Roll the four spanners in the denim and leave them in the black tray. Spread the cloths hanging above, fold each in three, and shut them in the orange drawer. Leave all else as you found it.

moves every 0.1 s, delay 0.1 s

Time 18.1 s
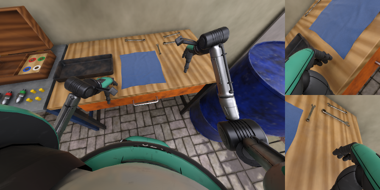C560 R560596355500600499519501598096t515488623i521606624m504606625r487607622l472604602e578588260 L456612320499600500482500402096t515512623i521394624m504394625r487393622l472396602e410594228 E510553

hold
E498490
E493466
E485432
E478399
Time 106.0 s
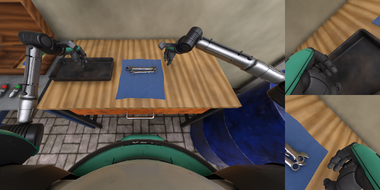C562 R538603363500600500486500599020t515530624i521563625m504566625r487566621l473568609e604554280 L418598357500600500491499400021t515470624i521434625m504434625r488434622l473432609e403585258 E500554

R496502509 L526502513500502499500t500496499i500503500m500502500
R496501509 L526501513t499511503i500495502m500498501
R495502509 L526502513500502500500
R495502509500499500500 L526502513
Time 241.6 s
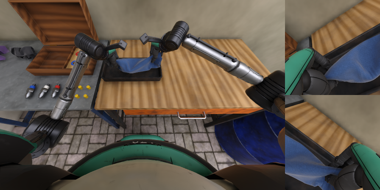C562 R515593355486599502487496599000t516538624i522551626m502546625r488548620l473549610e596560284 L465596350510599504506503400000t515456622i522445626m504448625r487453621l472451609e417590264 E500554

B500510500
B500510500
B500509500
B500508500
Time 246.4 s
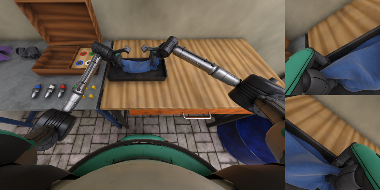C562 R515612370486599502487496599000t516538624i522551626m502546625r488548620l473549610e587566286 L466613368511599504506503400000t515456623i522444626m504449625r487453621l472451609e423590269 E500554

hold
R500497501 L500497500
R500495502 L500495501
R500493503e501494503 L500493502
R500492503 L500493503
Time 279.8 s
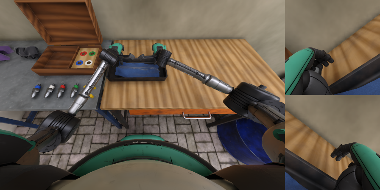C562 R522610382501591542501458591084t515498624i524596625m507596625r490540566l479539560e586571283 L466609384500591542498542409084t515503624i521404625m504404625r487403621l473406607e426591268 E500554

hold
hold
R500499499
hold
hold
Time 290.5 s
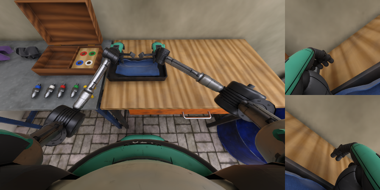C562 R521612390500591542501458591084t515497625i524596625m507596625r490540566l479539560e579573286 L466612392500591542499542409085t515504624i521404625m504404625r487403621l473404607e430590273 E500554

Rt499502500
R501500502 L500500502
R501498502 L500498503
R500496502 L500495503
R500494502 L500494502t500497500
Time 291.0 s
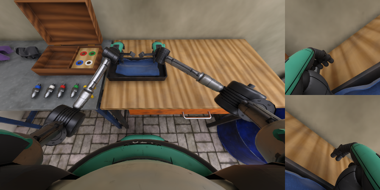C562 R522612390500591542501458591084t515497624i524596625m507596625r490540566l479539560e579573285 L466611392500591542499542409084t515503625i521404625m504404625r487403621l473404607e430590273 E500554

R500493501 L500493501
R500493501 L500493501
R500494502 L500494502
R500494502t500503500 L500494502
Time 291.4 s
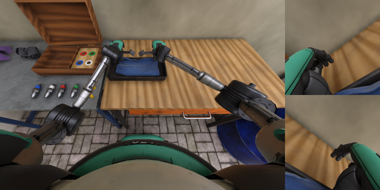C562 R522610391500590543501457590084t515497624i524596625m507596625r490540566l479539560e579572286 L467608393500590543499543410084t515503624i521404625m504404625r487403621l473404607e430589274 E500554

R500494502 L500494502
R500494501 L500494501
R500494501 L500494501t499498500
R500495501 L500494501
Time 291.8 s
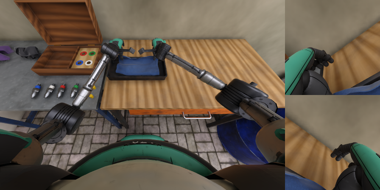C562 R522607392500590543501457590084t515498624i524596625m507596625r490540566l479539560e580571286 L466606393500590543499543410083t515502624i521404625m504404625r487403621l473404607e430589274 E500554

R500496501 L500496501
hold
hold
hold
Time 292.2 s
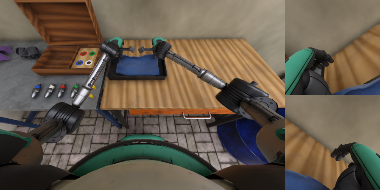C562 R522606392500590543501457590084t515497624i524596625m507596625r490540566l479539560e580571287 L466605393500590543499543410084t515503624i521404625m504404625r487403621l473404607e430588275 E500554

hold
Lt500498500
R501501501
hold
hold
Rt499502501 Lt500498501
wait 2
Lt501498500
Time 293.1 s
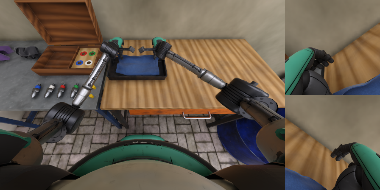C562 R522606392500590543501457590084t515497625i524596625m507596625r490540566l479539560e580571287 L466605393500590543499543410084t515502625i521404625m504404625r487403621l473404607e430588275 E500554

hold
Rt500504500i500497500m500497500 Lt500496500i500503500m500503500r500503500l500501501
R500501499 L500500499t500495501r500507500l500504502
R500501498t500504500i500495500m500495500 L500501498t500498500i500501500m500501500r500502500l500501500
R500501497t500504500 L500501497t500497500i500501500m500501500r500503500l500502501
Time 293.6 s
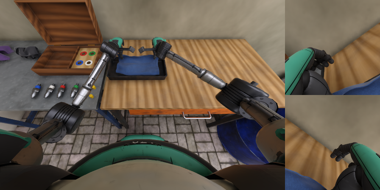C562 R522606392500590543501457590081t515498625i524594625m506594625r490540566l479539560e580571287 L467605393500590543499543410080t515501624i521406625m504406625r487407621l473406607e430588275 E500554

R500501497t500504500i500495500m500495500 L500501497t500490500i500505500m500503500r500504500l500502501
R500502497t500504500 L500501497t500499500i500501500m500501500r500502500
R500502497t500504500i500495500m500495500 L500501497t500496500i500505500m500505500r500505500l500504501
R500501497t500504500 L500501497t500496500i500505500m500505500
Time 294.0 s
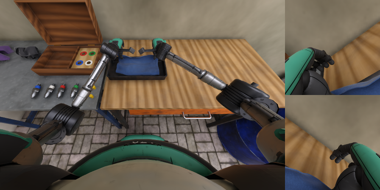C562 R522607391500590543501457590071t515502625i524588625m506589625r490540566l479539560e580571286 L466606392500590543499543410072t515496625i521410625m504408625r487411621l473409609e430589274 E500554

R500501497t500504500i500495500m500495500 L500501497m500505500r500505500l500504500
R500501497t500504500 L500501497t500496500i500505500m500505500r500503500
R500501497t500504500i500495500m500495500 L500501497t500496500i500505500m500505500r500505500l500504500
R500501497t500504500 L500501497t500496500i500505500m500505500
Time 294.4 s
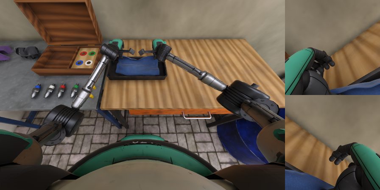C562 R522607389500590543501457590061t515507624i524583625m506583625r490540566l479539560e581572285 L466606391500590543499543410063t515492625i521415625m504414625r487416621l473415609e429590273 E500554

R500501497t500505500i500495500m500495500 L500501497t500496500i500505500m500505500r500505500l500504500
R500501497t500505500i500497500 L500501497t500496500i500504500m500505500
R500501497t500504500i500496500m500495500 L500501497t500496500i500505500m500505500r500505500l500503500
R500501497t500504500i500497500 L500501497t500496500i500504500m500505500l500503500
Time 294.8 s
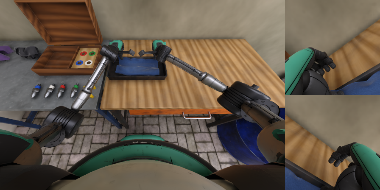C562 R522608388500590543501457590050t515512624i524578625m506578625r490540566l479539560e581572284 L466607390500590543499543410051t515487625i521422625m504421625r487421621l473420609e429590272 E500554

R500501497t500504500i500496500m500495500 L500501497t500496500i500505500m500505500r500505500l500504500
R500501497t500505500i500496500m500497500 L500501497t500496500m500504500l500504500
R500501497t500505500i500496500m500496500 L500501497t500495500i500505500m500505500r500505500l500504500
R500501497t500505500i500496500m500497500 L500501497t500495500l500504500
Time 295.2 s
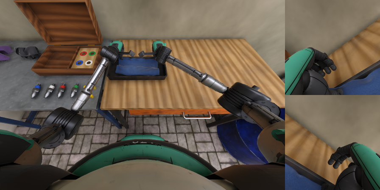C562 R522609387500590543501457590040t515517625i524573625m506572625r490540566l479539560e582573284 L466607388500590543499543410041t515482625i521427625m504427625r487427621l473424609e429591271 E500554

R500500497t500505500i500496500m500496500 L500500497t500495500i500504500m500504500r500504500l500504500
R500499497t500505500i500497500 L500499498t500495500i500503500m500503500l500504500
R500498497t500505500i500496500m500496500 L500498498t500495500i500504500m500504500r500504500l500504500
R500498498t499505500 L500498498i500501500m500501500l500504500
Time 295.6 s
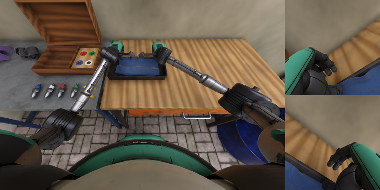C562 R522609386500590543501457590030t516524625i524568625m506568625r490540566l479539560e583573283 L466607387500590543499543410030t515477625i521432625m504432625r487432621l473429609e428591270 E500554

R500498498t500507498i500497499m500497499l500500499 L500498497t501489497i500506498m500503499r500506500l500506500
R500498498t500501500i500500501m500499500l500501500 L500499497t500498500i500501500m500501500r500501500l500501500
R500499497t500503500i500497500m500496500l500500501 L500499497t500497500i500503500m500504500r500503500l500503500
R500498497l500500501 L500498498t499499501i500502501
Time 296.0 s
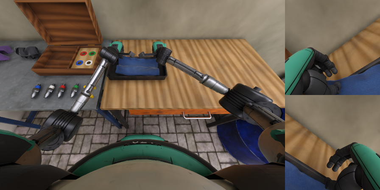C562 R522608385500590543501457590020t515530624i524565625m506565625r490540566l479539559e583573283 L466607386500590543499543410018t516469623i521437624m504435625r487437621l473435609e428591269 E500554

Rt500501500i500499500m500501500 L500498498t500499500i500501500m500499500r500504500l500504500
R500499499t501508498i500496499m500497499r500501499l500500498 Lt501490498i500505499m500502500r500504500l500504500
Rt500502500i500498500m500499500r500501500l500500499 Lt499500500i500501500m500500501r500501500l500501500
Rt500505498i500498499m500497499r500500499 Lt500494498i500503499m500502499r500502500l500502500
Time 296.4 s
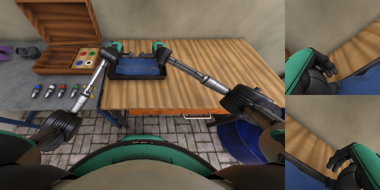C562 R522608384500590543501457590015t516533624i524562625m506563625r490540566l479539560e584573283 L466606386500590543499543410014t516467624i521439625m504437625r487440621l472438610e428592269 E500554

Rt499497501i500501501m500501501r500500501l500500501 Lt499503501i500499501m500501500r500498500l500499500
Rt500501500i500499500m500499500 Lt500498500i500501500r500502500l500502500
Rt501511497i499494498m500494498r500500498l501500498 Lt500502502i500500501m500501501r500503500l500504500
Rt500502501i500496500m500496500r499500500l501500500 Lt500497501i500505500m500505500r500505500l500506500
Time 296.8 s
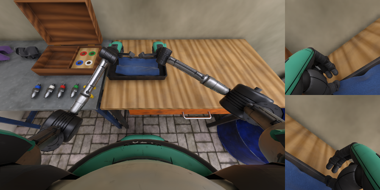C562 R522608384500590543501457590012t515534624i524561625m506561625r490540566l478539560e584573283 L466606386500590543499543410011t515465624i521440625m504438625r487440622l472439610e428592269 E500554

Rt499500501m500497501r500500501 Lt500496500m500505500r500505500l500506500
Rt499498502i501499501m500498501l500500501 Lt500494500i500506500m500505500r500505500l500506500
Rt500502501i500496501m500496501 Lt500495500i500505500m500505500r500505500l501506500
Rt500503500i500496500m500496500 Lt500495500i500506500m500505500r500505500
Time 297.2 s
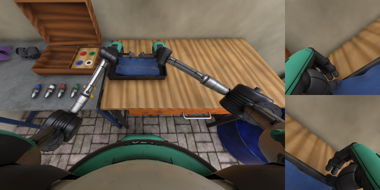C562 R522608384500590543501457590003t515538624i524557625m506556625r490540566l479539559e584573283 L466606386500590543499543410002t515461625i521445626m504444625r487447622l472447610e428592269 E500554

Rt500505500i500495500m500496500 Lt500494500i500506499m500505500r500505500
Rt501513495i498493497m499494497r500500498l500500499 Lm500505500
Rt503524489i497488495m499489494r500500497l500500497 Lt500494499
Rt503525488i497488494m499488493r500500497l501500497 Lt502481493i498512495m500506497
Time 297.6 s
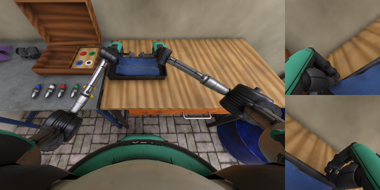C562 R522608384500590543501457590000t515543624i524551625m506551625r490540566l479539559e584573283 L466606386500590543499543410000t515458626i522449626m504449626r487453622l473451610e428592269 E500554

Rt502514494i498492497m499493497r500500497l501501497 Lt504469486i497518492m501509495
Rt500505498i499497499m499498499r500500497l501501497 Lt505462481i497522489m501510494
Rt500499500i500499500m499500500r500500497
Ri500499500r500500497l500500498 Lm501510495
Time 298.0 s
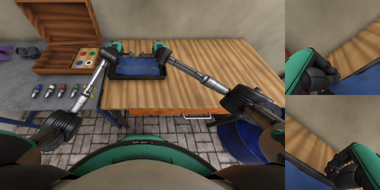C562 R522608384500590543501457590000t516545623i524552625m506550625r490540562l479540555e584573283 L466606386500590543499543410000t514453624i523450626m504451625r487453622l473451610e428592269 E500554

Rr500501498l500501499 Li496520490
Rt500502499 Li496520490
Rr499501501l500500501 Lt502505502i499500500m501499500r500496500l500498500
Ri499498499 Lt502507501i499499500l500496500
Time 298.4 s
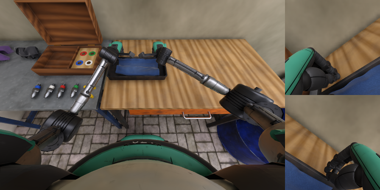C562 R522608384500590543501457590000t516543623i524552626m506551625r491541559l479541553e584573283 L466606386500590543499543410000t513450623i522451625m503451626r487453622l473451610e428592269 E500554

hold
hold
Lt502488495i499509497m500503498
R500499499 Lt502491496i499507497m500502498
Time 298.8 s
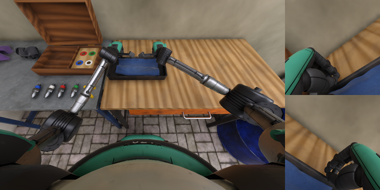C562 R522608384500590543501457590000t516543623i524551625m506551625r490541560l478540554e584573283 L466606386500590543499543410000t514455624i522448626m504450626r487450622l473447610e428592269 E500554

Lt501499499i499503499m500500499
Lt501503500i500501499m500499500
Lt501501500
hold
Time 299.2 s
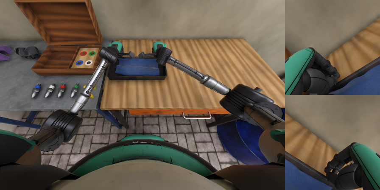C562 R522607384500590543501457590000t516543623i524551625m506551625r490541560l478540554e584573282 L466606386500590543499543410000t513454623i522448626m503450625r487449622l473447610e428592269 E500554

R502498500500498500500t500501500i499500500m500501500r500500501l500500501 L501498499t500503500i500499500m499497501r500497500l499498500
R505496499499496500500t500495501i500505500m500506500r500500502l500500502e510493500 L502496498499500500500t500514502i501490502m499490502r500492500l498489501
R508492498499493500500t500488501i500511500m500512501l500500503 L503493497498500500500t500525501i500480501m499478502r500481500l499480500
R511490498498491499500t500487501i500511501m500512501r500500502l500500502 L503491496497500500500t500524501i500480500m500478501r500479500l501482499
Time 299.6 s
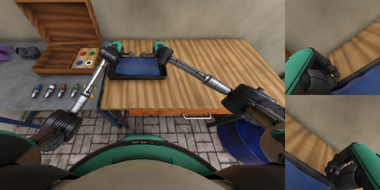C562 R523607384499591542499458591000t515542623i524553625m506553625r490541561l478540555e586572282 L467606385500591542499542409000t514459623i523445626m502446626r487446622l472443610e428592269 E500554

R514490498497489499500i500508500r500500502l500500502 L504489494497500500500t500515500i499486499m501486499l501489499
R515489497497487500500r500500502 L505489493496500500500t501506500i499494499l501494499
R516489497497487500500r500500502 L506489493496500500500m501499499
R515490497497487500500 L507489493496501500500
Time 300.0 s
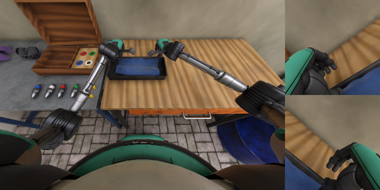C562 R528603383494592539484461591020t515530624i524564625m506564626r490541564l478540558e594567281 L468602383500592538499538408042t514481624i522425626m503425626r487426622l472425609e428591270 E500554

R514491497497486499500r500499501l501499501 L507491493496501500500i499500500
R514494497497486499500r500499501 L507493492496500500500r500499500l500499500
R514496497497487500500 L507496492495500500500t501505501i499495500m500494500r500494500l500494500
R513498497498487500500 L508497492495500500500t501511501i500489500m500489500r500488500l500488500
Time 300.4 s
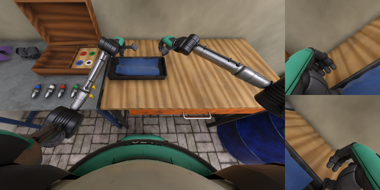C562 R533600381488594533466465587020t515529624i524564625m506565626r490540566l478539559e602559279 L471598380501594533499533406042t514482624i521425626m504425626r487425622l473423609e429590272 E500554

R512499497499486499500 L509497492495500500500t500515500i500485500m500485500r500485500l501489500
R511499497499486499500 L510498491495500500500t500517500i500483500m501484500r500484500l501489498
R511499497499487499500 L510498491495500500500t500516499i500485499m501484499r500484500l500489496
R511500496499487499500 L510498491495500500500t500511499r500490500
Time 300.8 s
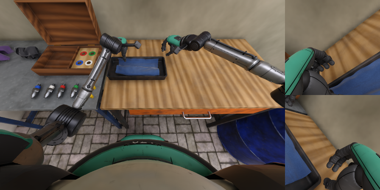C562 R538600379483594528449467579020t515529624i524564625m506565626r490540566l479539559e606553278 L475598376500597526499526403075t515498625i521408626m504408626r487408622l473408608e431590273 E500554

R511502496498486498500 L511498491494500500500i500495500r500495500l499493497e501495507
R510501496498486498500 L511499490494500500500e495492509
R508501496499486499500 L511499490494500500500e496493509
R508502496499486499500 L512499490495500500500e503496506
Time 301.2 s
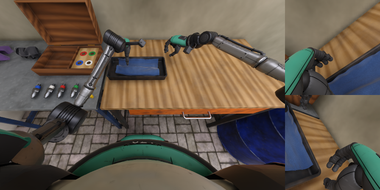C562 R542600378480595522433470568020t515529624i524564625m506565626r490540566l479539559e606552278 L479597372500598518499518402096t515509624i521397625m504398625r487398622l472399604e432588276 E500554

R508503496499486499500 L514498490495500500500e504496506
R508502496499486499500 L514498489495500500500e501493508
R507504495499486498500 L514499489494500500500e501493508
R506504496499486498500 L514499489494500500500e505496506
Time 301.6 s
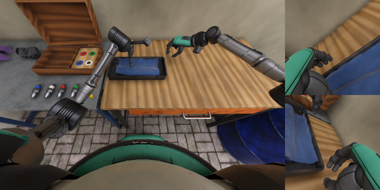C562 R545601376477596517421471554020t515529624i524564625m506565626r490540566l479539559e605554279 L485597367500599511499511401096t515509624i521398625m504398625r487397622l472398604e432586278 E500554

R505504496499486499500 L514500489495500500500e505496506
R505505496498488499500 L514500489495500500500e501494507
R504504497499490499500 L511499491496500500500e500493507
R503504497499492499500 L508499493497500500500e502496505
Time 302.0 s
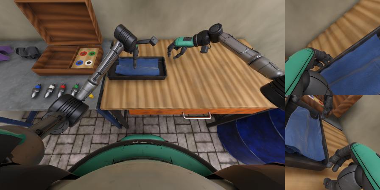C562 R548603374475596511411473538020t515529624i524564625m506565626r490540566l479539559e601555282 L491597362500600503499503400096t515509624i521398625m504398625r487397622l472398604e434584281 E500554

R501502498500495499500 L505500495498500500500
hold
R500500500 L501499500
hold
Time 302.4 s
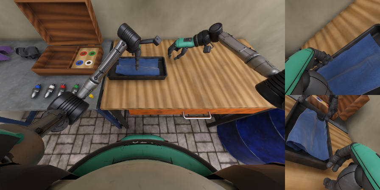C562 R548604373476597509408474531020t515529624i524564625m506565626r490540566l479539559e599555284 L493597360500600500499500400096t515509624i521398625m504398625r487397622l472398604e435583282 E500554

hold
hold
L502502500t500495500i500504500m500504500r500502500l500501501
L504506500t500494500i500505500m500506500r500504500l500505503e497497502
L507511500t500494500i500505500m500506501l500503502e495495503
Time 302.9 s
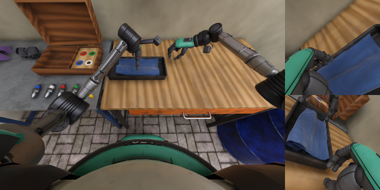C562 R548604373476597509408474531020t515529624i524564625m506565626r490540566l479539559e599555284 L494597360500600500499500400090t515506624i521401626m504400625r487399622l472399604e435583282 E500554

L507514500t500495500i500504500m500505501r500504500l500504502e497498502
L505516500t500496501i500502500m500502500r500505500
L503516500t500490501i500505501m500503500
L502516500t500498500i500501500m499500500
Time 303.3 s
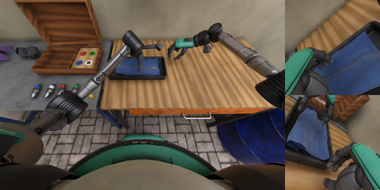C562 R548604373476597509408474531020t515529624i524564625m506565626r490540566l479539559e599555284 L496603360500600500499500400079t515499625i521405626m504406625r487405622l472404607e434582283 E500554

L501517499t500495500i500502500m500501500
L500514499t500505499i500499499
L499509499
L499505500i500499500
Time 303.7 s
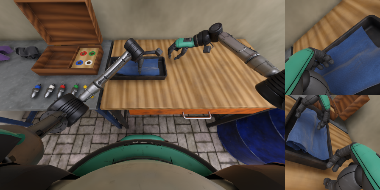C562 R548604373476597509408474531020t515529624i524564625m506565626r490540566l479539559e599555284 L496610360500600500499500400075t515497625i521407625m504407625r487406622l472404607e434584281 E500554

L500501500
hold
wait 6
L500501500
L500503500499500500500
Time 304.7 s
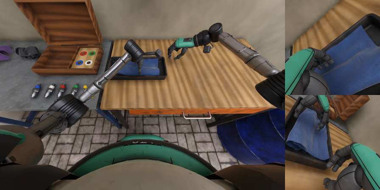C562 R548604373476597509408474531020t515529624i524564625m506565626r490540566l479539559e599555284 L496610360500600500499500400078t515500624i521407626m504407625r487406622l472404607e434584280 E500554

L500505499
L500505499
L500506499
L500506500
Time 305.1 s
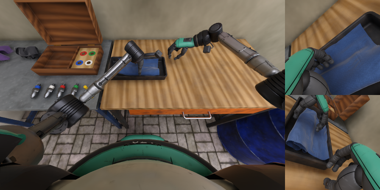C562 R548604373476597509408474531020t515529624i524564625m506565626r490540566l479539559e599555284 L496612360500600499499499400078t515500624i521407626m504407625r487406622l472404607e434585280 E500554

L500506500
L500506500
L500506499
L500505499
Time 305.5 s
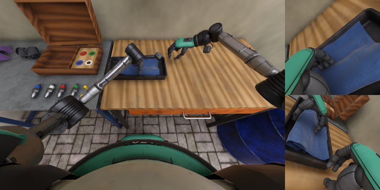C562 R548604373476597509408474531020t515529624i524564625m506565626r490540566l479539559e599555284 L496615360500600499499499400078t515500624i521407626m504407625r487406622l472404607e434585279 E500554

L500503500
hold
L500500500
hold
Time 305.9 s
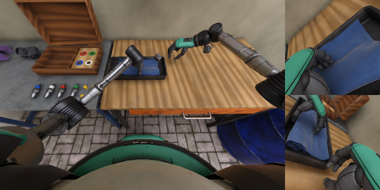C562 R548604373476597509408474531020t515529624i524564625m506565626r490540566l479539559e599555284 L497616360500600499499499400078t515500624i521407626m504407625r487406622l472404607e434586279 E500554

Lt500498500i500501500m500502500r500501500l500502501
Lt500495501m500501500r500506500l501506502
L500500502t500490501i500503500m500502500r500506500
Lt500497500i500503500m500503500r500502500l500502501
L500500503t500497500i500502500m500501500r500503500l500501500
Lt500490500i500506501m500504500r500504500l500503500
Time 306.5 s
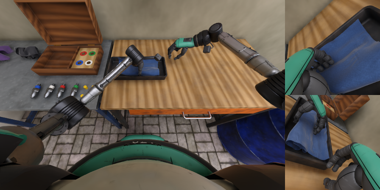C562 R548604373476597509408474531020t515529624i524564625m506565626r490540566l479539559e599555284 L496617361500600499499499400068t515493625i521409626m504410625r487411622l473410609e434585279 E500554

L500499502t501481498i500510500m500506499
L500500503t501480498i500510500m500506500r500503500l500502500
L500500503t501483497i500511499m500508499r500506500l500505500
L499500502i500509499m500509500r500510500l500510500
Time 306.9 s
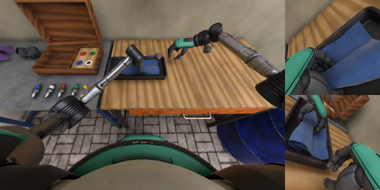C562 R548604373476597509408474531020t515529624i524564625m506565626r490540566l479539559e599555284 L497616362500600500499500400046t516478624i521419626m504415625r487415622l473413609e435585280 E500554

L499500502t500496499m500508500r500509500l500509500
L500500503t499501500i500503499m500503500r500505500l500504500
L500500503t499505501i500501500r500501500
L500500502t499508501i500499500m500499500r500499500l500498500
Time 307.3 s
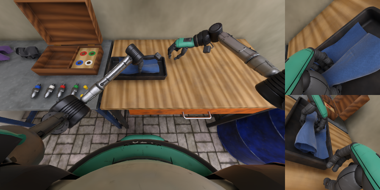C562 R548604373476597509408474531020t515529624i524564625m506565626r490540566l479539559e599555284 L496617363500600500499500400034t516474623i521425625m505424625r487425622l473423609e435585280 E500554

L500500502t499508502
hold
Lt500502500
L500500500
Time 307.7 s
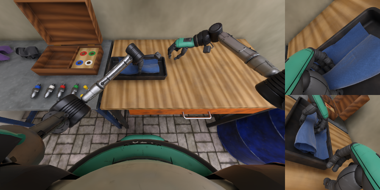C562 R548604373476597509408474531020t515529624i524564625m506565626r490540566l479539559e599555284 L497617364500600500499500400044t515483625i521424625m504423625r487424622l473421609e435584281 E500554

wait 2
Lt500498500i500501500m500501500r500503500l500503500
Lt500495500i500504500m500504500r500506500l500506500
hold
Lt500496500i500504500m499504500r500506499l500506500
Lt500496500i500504500m499504500r500506499l500505500
